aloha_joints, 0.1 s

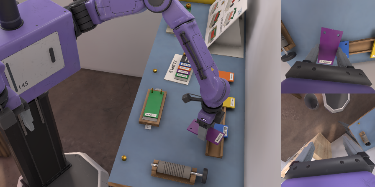R joints 150 60 65 119 -6 -127 102, 362 -223 392, 0 0 -100, 0 100 0, 94. L joints 120 30 17 79 -26 -57 35, 573 347 66, 1 1 -100, -13 99 0, 57. Torso joints 780. Base. Camera 905 -367 1018, -47 52 -71, 74 67 0
[2.091, 0.515, 0.297, 1.374, -0.452, -0.988, 0.608, 0.60, 2.625, 1.040, 1.135, 2.080, -0.112, -2.208, 1.774, 1.00, 0.780, 0.000, 0.000, 0.000]

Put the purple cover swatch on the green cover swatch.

[2.295, 0.633, 0.217, 1.683, -0.625, -0.923, 0.429, 0.50, 2.625, 1.041, 1.136, 2.081, -0.113, -2.208, 1.773, 1.00, 0.780, 0.000, 0.000, 0.000]
